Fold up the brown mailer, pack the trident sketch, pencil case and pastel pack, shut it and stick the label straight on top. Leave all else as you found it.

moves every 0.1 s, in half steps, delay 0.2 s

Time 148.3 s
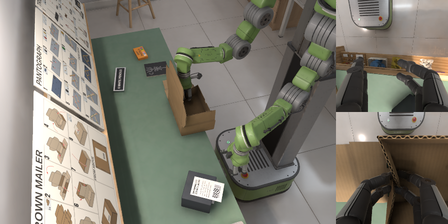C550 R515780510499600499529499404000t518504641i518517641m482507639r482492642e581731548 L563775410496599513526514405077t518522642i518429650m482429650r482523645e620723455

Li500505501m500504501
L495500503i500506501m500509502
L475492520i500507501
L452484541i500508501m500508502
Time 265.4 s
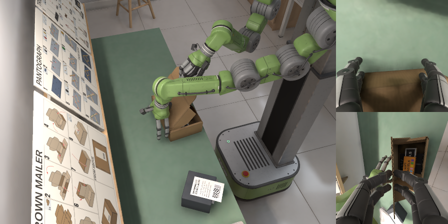C550 R515727486444580479575560529001t518493647i518510647m482511647r482492646e591721547 L485770462484598512464483592126t518574647i518426647m482426647r482574647e572699463

Rt500507497i500489496m500488496r500509496
Rt500514493i500478490m500478490r500518490
Rt500519489i500471484m500471484r500525483
Ri500474485m500474485r500525484
hold
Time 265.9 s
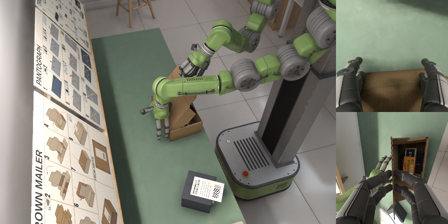C550 R515727486444580479575560529000t518495646i518508646m482509646r482495645e591721547 L485770462484598512464483592126t518574647i518426647m482426647r482574647e572699463

Rr500524485
R504502501496500507500
R509508505492500522500
R513512506488500532500
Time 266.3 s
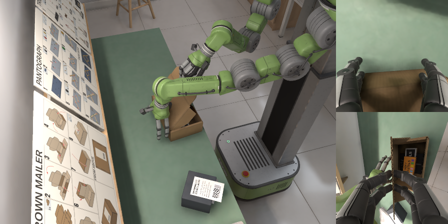C550 R515727486441578478572563528000t518495645i518508645m482508645r482496645e592722548 L485770462484598512464483592126t518574647i518426647m482426647r482574647e572699463

R513514506484500537500
R512516505484500537500
R512518505484500537500
R510518503486500538500
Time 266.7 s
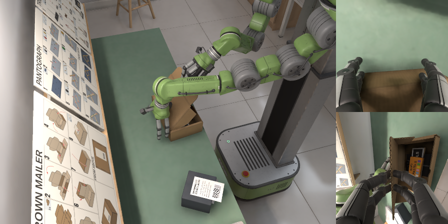C550 R517729487426561472557579522000t518495646i518508645m482508645r482495645e602728559 L485770462484598512464483592126t518574647i518426647m482426647r482574647e571699463

R507518504485500540500
R503520503485500540500i500476487m500476488
R502520501486500538500
R503520500486500538500
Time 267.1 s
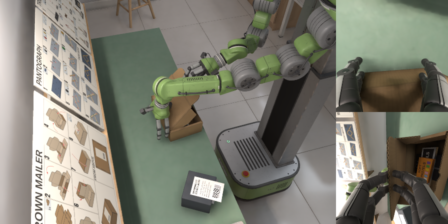C550 R518731487412534467531594512000t518494646i518507645m482507644r482494646e609731571 L485770462483598512464483592126t518574647i518426647m482426647r482574647e571699463

R500522500484500537500
R498524499484500537500i500478489m500478489r500527484
R494526498486500538500
R494528498486500538500
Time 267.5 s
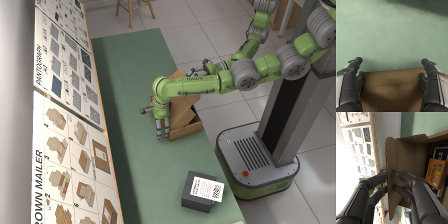C550 R518734488407507465507600503000t518493646i518506645m482507644r482493646e612732578 L484769462483598512464483592126t518574647i518426647m482426647r482574647e571699462

R493530496486500538500 Lm500499500
R491532495486500538500i500476486m500477487r500526484
R490532494487500536500
R482532490488500532500
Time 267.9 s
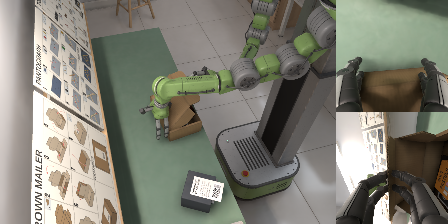C550 R518737487408482465483598494000t518493646i518506645m482506644r482493646e611734576 L484769462483598512464483592126t518574647i518426647m482425646r482574647e571699462

R466532484489500525500 Lm500501500
R463526484494500516500
R478516489t500519490i500474484m500475485r500526485 Lm500501500
R493512496
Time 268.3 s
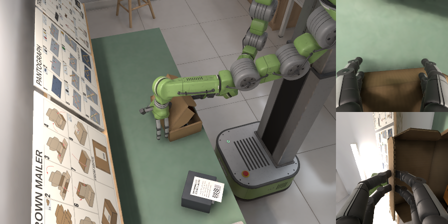C550 R512741485414461467464592486000t519494645i518508646m482507645r482493645e606736566 L484770462483598512464483592126t518574647i518426647m482426647r482574647e571699463

R498510499503500497500
Rt500518491i500472483m500474484r500526486
hold
Rt500509496i500485492m500486493r500514494
Rt500501500i500499500m500500501r500501500
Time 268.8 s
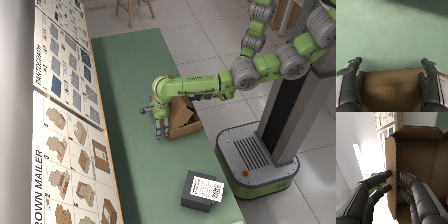C550 R512741485414461467464592486000t519494646i518508646m482507645r482493645e605736565 L484769462483598512464483592126t518574647i518426647m482426647r482574647e571699462

Rt500499500i500501500m500501500r500499500 Lr500501499
Rt500499499i500501499m500501499
Rt500499499i500502499m500502499r500499499
Rt500500499i500503500m500503500r500499499 Lr500501500
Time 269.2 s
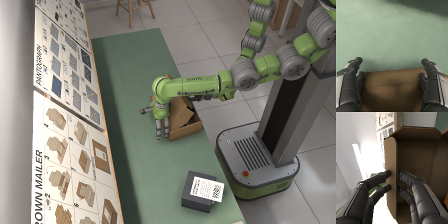C550 R512742485414462467464592487003t519491647i518509647m482509646r482490646e605736565 L484770462484598512464483592126t518574647i518426647m482426647r482574646e571699462

Rt500492500i500509501m500509501r500492500
Rt500485499i500514500m500514500r500485500
Rt500479499i500517500m500518501r500479500
Rt500476498i500518500m500519501r500476499
